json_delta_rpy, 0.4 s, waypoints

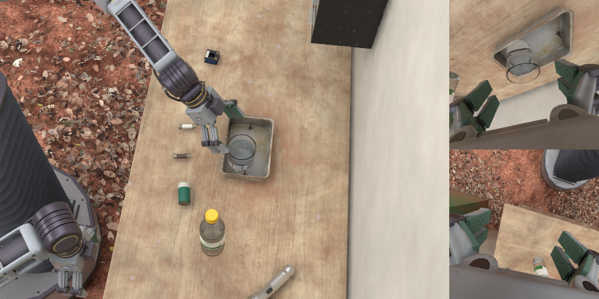R 520 -362 241, 0 0 -100, 0 100 0, 112. L 798 74 142, 56 -13 -82, 24 97 1, 106. Camera 871 -737 1528, -5 48 -88, 99 12 1

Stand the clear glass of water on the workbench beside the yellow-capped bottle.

{"right": {"position": {"x": 0.3, "y": -0.2, "z": -0.2}, "rotation": {"roll": -0.1, "pitch": -0.1, "yaw": 0.0}}, "left": {"position": {"x": 31.3, "y": -9.2, "z": -56.9}}}
